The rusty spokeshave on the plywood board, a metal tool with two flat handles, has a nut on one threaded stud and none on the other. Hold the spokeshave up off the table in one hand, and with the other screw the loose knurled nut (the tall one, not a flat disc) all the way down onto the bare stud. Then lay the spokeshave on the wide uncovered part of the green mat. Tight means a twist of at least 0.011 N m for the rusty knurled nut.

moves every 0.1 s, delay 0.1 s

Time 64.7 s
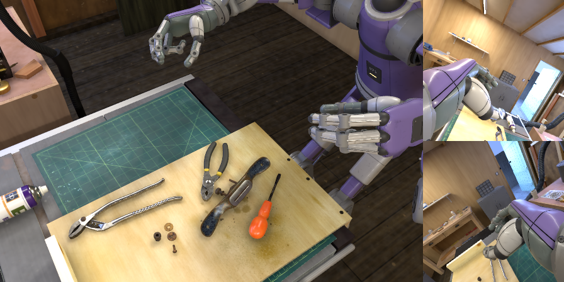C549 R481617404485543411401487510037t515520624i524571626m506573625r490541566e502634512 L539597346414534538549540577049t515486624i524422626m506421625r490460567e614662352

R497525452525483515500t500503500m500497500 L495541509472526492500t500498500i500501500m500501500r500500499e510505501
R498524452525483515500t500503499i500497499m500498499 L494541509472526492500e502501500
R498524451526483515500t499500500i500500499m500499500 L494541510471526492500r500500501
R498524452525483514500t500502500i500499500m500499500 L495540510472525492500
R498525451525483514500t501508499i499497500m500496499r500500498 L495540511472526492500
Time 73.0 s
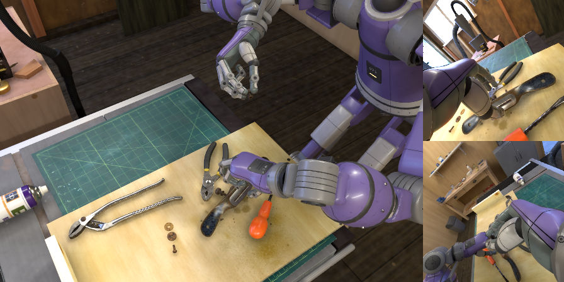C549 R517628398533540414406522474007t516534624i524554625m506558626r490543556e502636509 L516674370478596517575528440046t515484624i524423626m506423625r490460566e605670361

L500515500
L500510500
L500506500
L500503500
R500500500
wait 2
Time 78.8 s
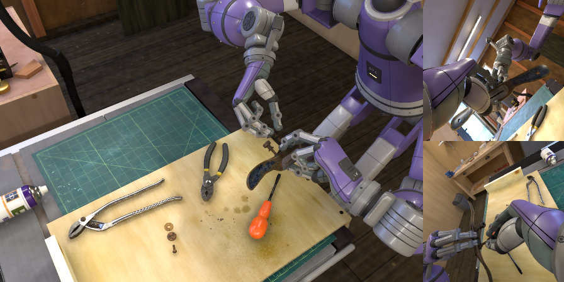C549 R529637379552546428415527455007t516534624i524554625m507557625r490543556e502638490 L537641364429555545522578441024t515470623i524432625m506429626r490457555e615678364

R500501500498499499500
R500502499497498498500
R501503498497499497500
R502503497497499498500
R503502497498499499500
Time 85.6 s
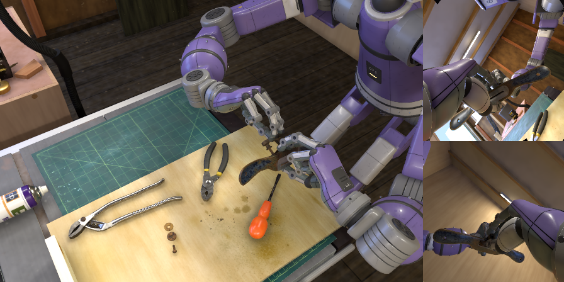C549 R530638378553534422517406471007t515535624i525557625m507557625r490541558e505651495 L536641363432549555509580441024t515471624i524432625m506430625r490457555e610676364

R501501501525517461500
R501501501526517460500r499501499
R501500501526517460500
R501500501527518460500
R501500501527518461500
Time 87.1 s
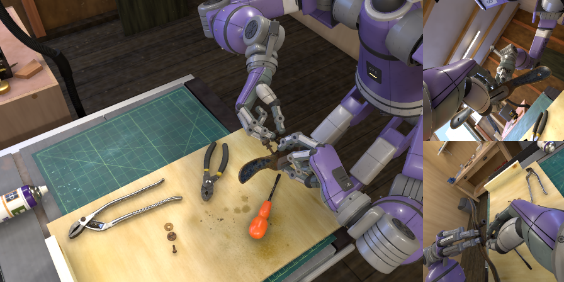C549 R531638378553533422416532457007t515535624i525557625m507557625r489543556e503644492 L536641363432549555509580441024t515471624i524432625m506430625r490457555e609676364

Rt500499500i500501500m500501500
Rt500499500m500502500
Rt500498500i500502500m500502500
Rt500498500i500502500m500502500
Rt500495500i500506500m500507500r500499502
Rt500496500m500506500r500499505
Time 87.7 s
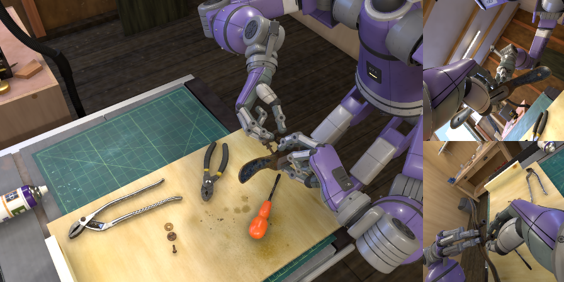C549 R531638378553533422416532457016t515531624i524562626m506561625r489543556e503644492 L536641363432549555509580441024t515471624i524432625m506430625r490457555e609676364

Rt500498500r501497506
Ri499501500r501498506
R500500500498498503500r500499505
R499500500488492519500r500500504
R499500500478485535500
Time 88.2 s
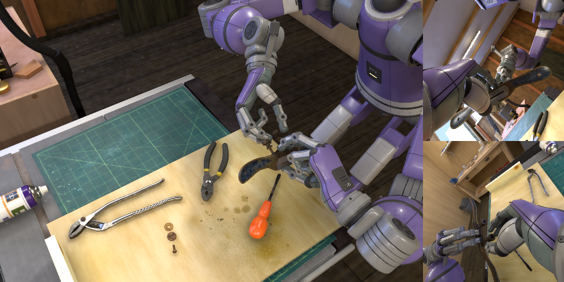C549 R531638378553533422415526453022t515529624i524565626m506565625r490540564e503644492 L536641363432549555509580441024t515471624i524432625m506430625r490457555e609676364

R499500501473482542500e506518525
R499500500470481545500
R499501500470481545500
R499502500470480545500
R499501500471480544500
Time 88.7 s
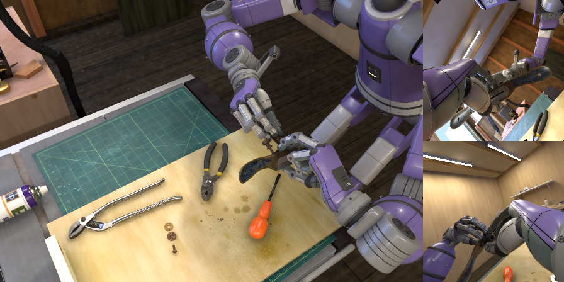C549 R530638378553534422458431441022t515529624i524565626m506565625r490540566e505651502 L536641363432549555509580441024t515471624i524432625m506430625r490457555e610676364

R500500500471480545500e498497481
R500500500470480545500
R500500500471480545500
R500500499472481544500
R500499499471480544500
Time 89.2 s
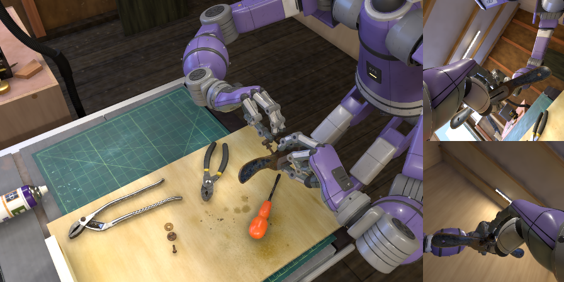C549 R530638378552534422535408483022t515529624i524565626m506565625r490540566e505650491 L536641363432549555509580441024t515471624i524432625m506430625r490457555e609676364

R500499499471480544500
R500499500472481544500
R501498500472481545500 Lt503477492
R501498500472481545500e503465475
R501499499472481544500
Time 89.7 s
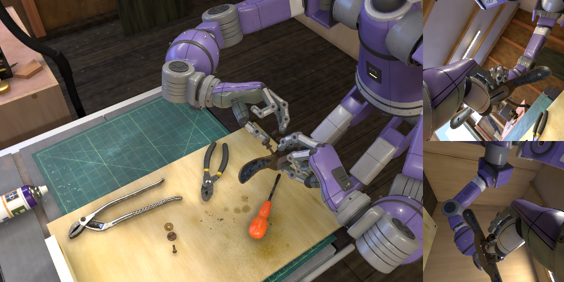C549 R530638378553534422585470544022t515529624i524565626m506565625r490540566e506638472 L536641363432549555509580441024t515471624i524432625m506430625r490457555e609676364

R500499500471480545500
R500499500472481544500
R501498500472481545500
R501499501472482544500
R500500501472481543500e493482520
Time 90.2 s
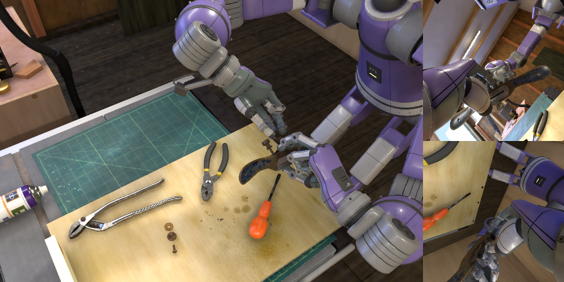C549 R530638378553534422549563561022t515529624i524565626m506565625r490540566e507624468 L536641363432549555509580441024t516471624i524432625m506430625r490457555e610676364

R500500501472481544500
R501500501472481544500
R501499501471481544500
R500501501471481544500
R499500500471481544500
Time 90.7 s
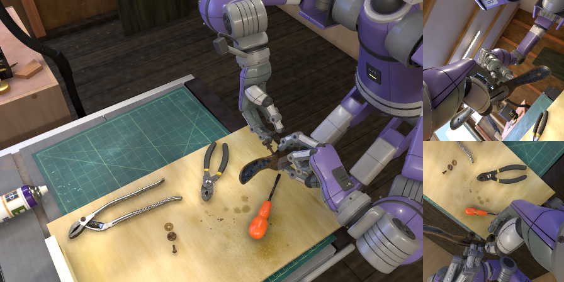C549 R531638378553534422464592516022t515529624i524565626m506565625r490540566e503618481 L536641363432549555509580441024t516471624i524432625m506430625r490457555e609676364

R500501500471481544500
R500501500472482543500
R500501501474483540500
R500500501483489525500e500514515
R500501501493496508500
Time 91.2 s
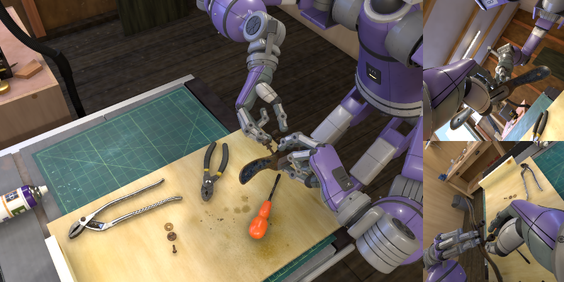C549 R531638379553535423416533457022t515529624i524565626m506565625r490540566e500626495 L536641363432549555509580441024t516471624i524432625m506430625r490457555e609676364

hold
hold
hold
hold
R499499499
hold
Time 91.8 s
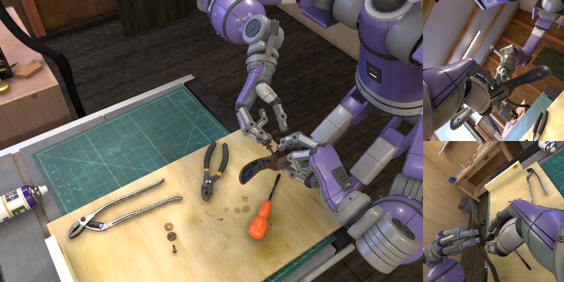C549 R531638378553534422416532456022t515529624i524565626m506565625r490540566e500627496 L536641363432549555509580441024t516471624i524432625m506430625r490457555e610676364

hold
R499500500
hold
hold
R500500500501500500500t500504500i500494500m500495500
R500499500501500501500
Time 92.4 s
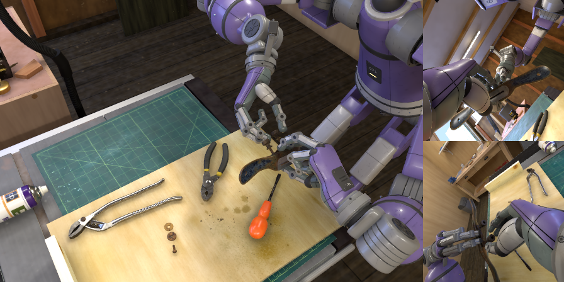C549 R530638378553534423416532456021t515529624i524565626m506565625r490540566e500627496 L536641363432549555509580441024t516471624i524432625m506430625r490457555e609676364

R500499500501500501500t500504500i500494500m500495500
R500500500503501497500t500504500i500494500m500495500
R500500500512508482500t500504500i500494500m500495500
R500500499523516466500t500499500i500498499m500495500
R501499499528519458500t500502499i500497499m500499499e503477475
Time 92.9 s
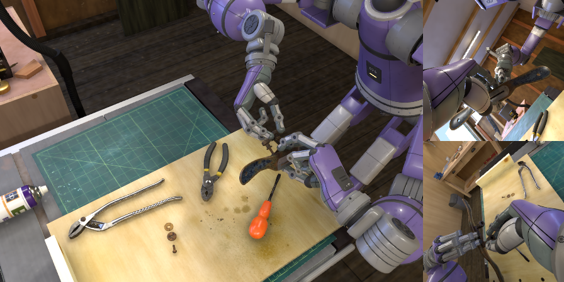C549 R530638378553535423423558474010t514532625i524556626m507557626r490540566e501622491 L536641363432549555509580441024t516471624i524432625m506430625r490457555e610676364

R501499499529520456500t501508498i499496499m500498499r500500499
R501499500529520456500t502514496i499494498m499497498r500500497
R501499500530520455500t502515495i498493497m499494497
R500499499530520455500t502514496r500500497
R500499499529519456500i498492497r500500497
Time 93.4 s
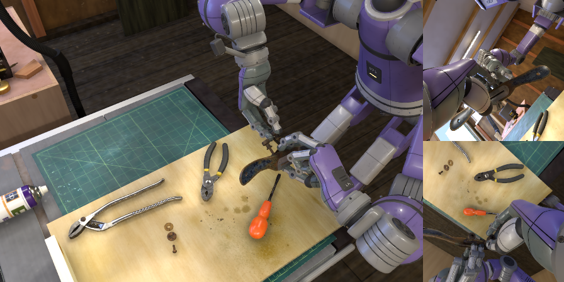C549 R530638378553535423494592538007t515534624i524556626m506557625r490540563e504617477 L536641363432549555509580441025t516471624i524432625m506430625r490457555e610676364

R500499499528519457500 Lt501478492m499516492
R499500499528519457500r500500497
R499500499529520456500
R500500499529520456500r500501497
R500500500529520456500
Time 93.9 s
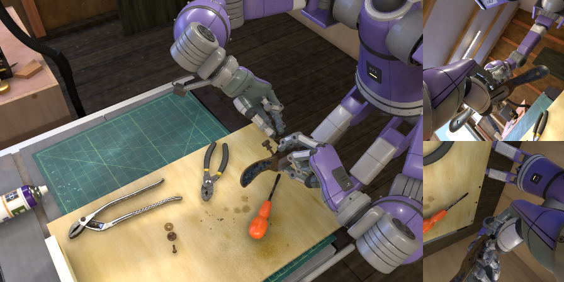C549 R530637378553536423570533563007t515534624i524556626m506557625r490540558e507625466 L536641363432549555509580441025t516471624i524433625m505430625r490457555e610676364

R500501500528520456500e498523504
R499501500528520457500r500501499
R499501500529520456500
R499500500528520456500
R500501500527520456500r500501499
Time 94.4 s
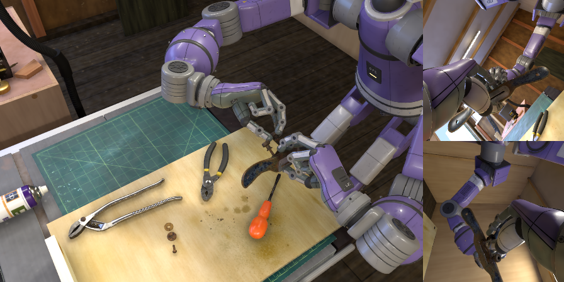C549 R530638377553536423577441525007t515535624i524556626m506557625r490542557e506639475 L536641363432549555509580441025t516472624i524433625m505431625r490457555e609676364

R500501501528520456500 Lt500476492m500514493
R500501501528520457500
R501501501528520457500
R501501501528520456500 Li499507498
R501501501528520457500
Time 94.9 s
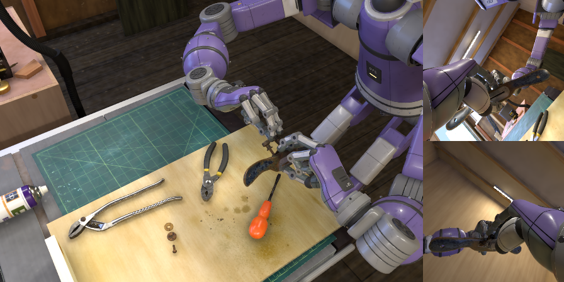C549 R530638378553535423506408462007t515535624i524556626m506557625r490543556e504650495 L536641363432549555509580441024t514471624i524435625m505430625r490457555e609676364

R501501501528520458500
R501500501528520457500
R501500500529520456500
R501500500529520456500
R501500500529520458500
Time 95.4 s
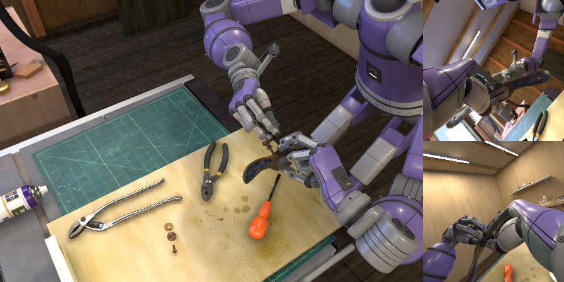C549 R530638378554535423435459436007t515535624i524556626m506557625r490543556e504649502 L536641363433549555509580441024t514471624i524435625m505430625r490457555e609676364

R501500500529520458500e495482477
R501499500527518460500
R501499500518512475500 Lt504477493m501516493
R501500500507504492500
hold
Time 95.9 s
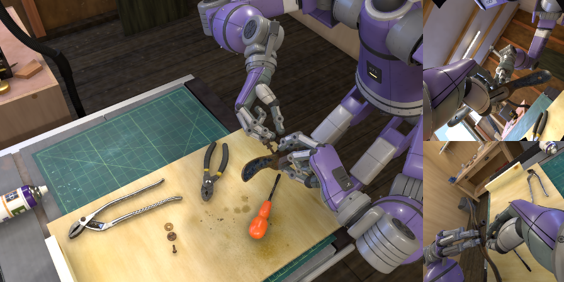C549 R531638378553535423416532457007t515535624i524556626m506557625r490543556e503642492 L536641363433549556509580441024t513471624i524435625m506429625r490457555e609676364

hold
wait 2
Lt504477492
hold
hold
Rt501506499i499495499m500497499
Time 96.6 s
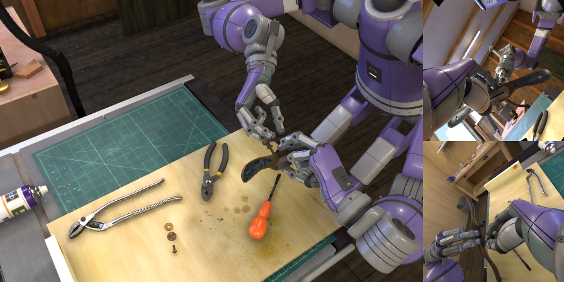C549 R531638378553535423416532457007t515535624i524556626m506557625r490543556e503642492 L536641363433549555509580441024t514471624i524435625m506429625r490457555e610676364

Rt499500500i500499500m500499500
Rt500499500i500501500m500501500
Rt500499500i500502500m500502500
R501500500t500498499i500502499m500502499
Rt500498500i500503500m500503500
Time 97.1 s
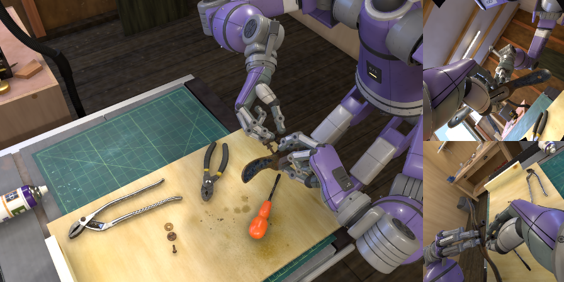C549 R531638378553535423416532456011t515533625i525558626m506559625r490543556e503642492 L536641363433549555509580441024t515471624i524435625m506429625r490457555e610676364

Rt500496500i500508499m500507500r500499504 Lt505477492
Ri500508499m500506500r500499505
Ri499504500m500503500r500499505
Rr500499505
R499500500493496510500i499499500r500499505
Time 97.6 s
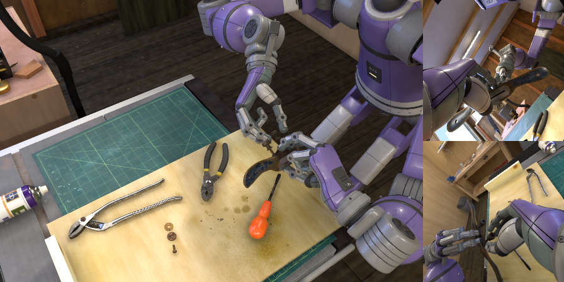C549 R531638378553535423416532456022t515529624i524566626m506565625r490541562e503642491 L536641363432549555509580441024t517471624i524434625m506430625r490457555e610676364

R499500500482488527500i500499500e502514519 Lt501477492i498509497
R499501500474482540500
R499500501472480543500r500500501
R499500500471480544500
R499501500470480544500
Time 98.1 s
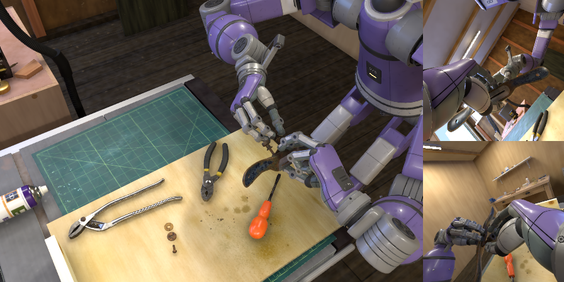C549 R530638378553536423438455436022t515529624i524565626m506565625r490540566e504650501 L536641363432549555509580441024t516471624i524434625m506430625r490457555e609676364

R500501500470479544500
R499500501470479544500e499498487
R499500500470480544500
R500502500471480544500
R500500499471480544500
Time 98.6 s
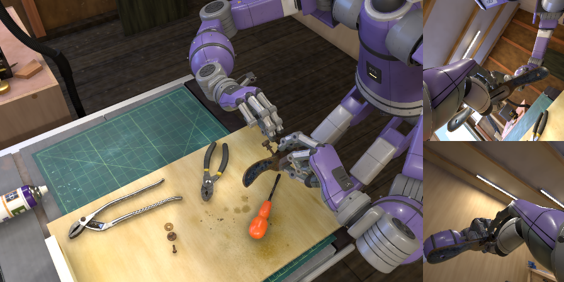C549 R530638378552535423520406471022t515529624i524565626m506565625r490540566e504649493 L536641363432549555509580441024t516471624i524434625m506430625r490457555e609676364

R500499499472480543500
R500499499472480543500
R500498500472480544500
R501498500471479545500
R501498499472480544500e505466470
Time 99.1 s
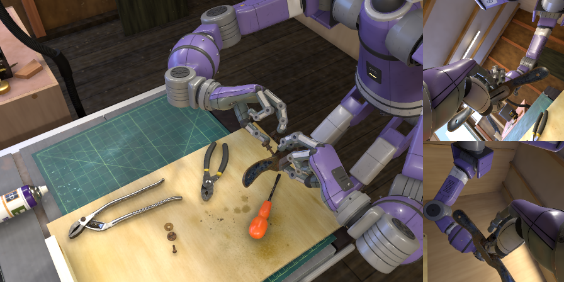C549 R530638378553535422578444528022t515529624i524565626m506565625r490540566e506642476 L536641363432549555509580441024t516471624i524434625m506430625r490457555e609676364

R501498499472480544500
R501498500472480544500
R501499500472480543500 Lt500477492i498508498
R501499500471480545500
R500499500472481544500
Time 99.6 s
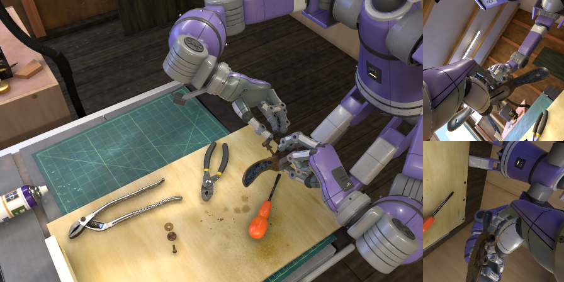C549 R530638378553535423562546564022t515529624i524565626m506565625r490540566e507624467 L536641363432549555509580441024t515471624i524434625m506429625r490457555e610676364

R500499501472481544500e494480518
R500500501471480544500
R501500501472480544500
R500500501472481544500
R500500501471480544500
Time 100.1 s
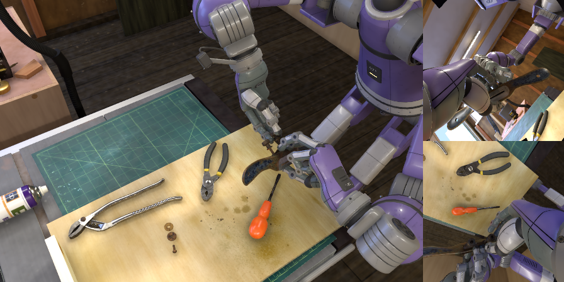C549 R531638378553536423489593536022t515529624i524565626m506565625r490540566e504617475 L536641363432549555509580441024t515471624i524434625m506429625r490457555e610676364

R500500501471480543500e494500529
R500500500471480544500
R500500500471481543500
R500500501471481543500
R500501501478485534500
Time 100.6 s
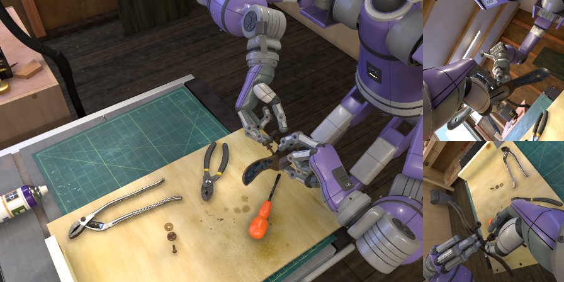C549 R531638378553536423419548466022t515529624i524565626m506565625r490540566e501622493 L536641363432549555509580441024t515471624i524434625m506429625r490457555e609676364

R500501501489492516500
R499501500497498503500
hold
hold
hold
R499499499500499500500t500503500i500497500m501498500
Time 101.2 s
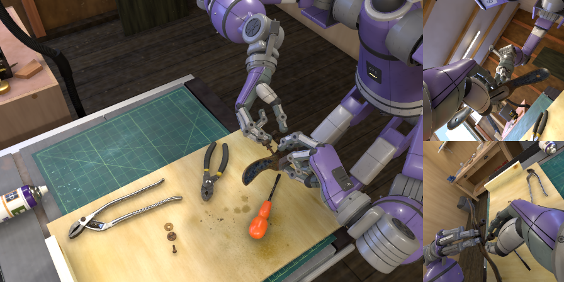C549 R531638378553536423416532456022t515529624i524565626m506565625r490540566e500625495 L536641363432549555509580441024t515471624i524434625m506429625r490457555e609676364

R498499498501498501500t500505500i500494500m501495500
R498499499501498501500i500494500m500495500
R499500500503501497500t500505500i500494500m500495500
R500500500512509482500t500504500i500494500m500495500
R500500499523516466500t500499500i500499500m500495500e502478481
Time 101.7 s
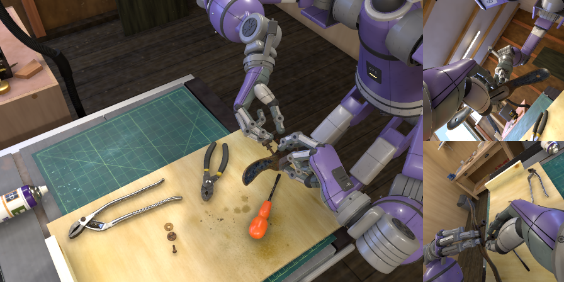C549 R530638378555537425417537458011t515533625i524558626m506559625r490540566e500622493 L536641363432549555509580441024t515471624i524434625m506429625r490457555e609676364

R501499499529519459500t501502499i499497499m500499500
R501499500531520458500t502509498i499496499m500499499r500500499
R501499500531521457500t502514496i499494498m500497498r500500497 Lt503477492m499516492
R500499499530521457500t502515495i499492497m499494497
R500499499530520457500i498492497r500500497
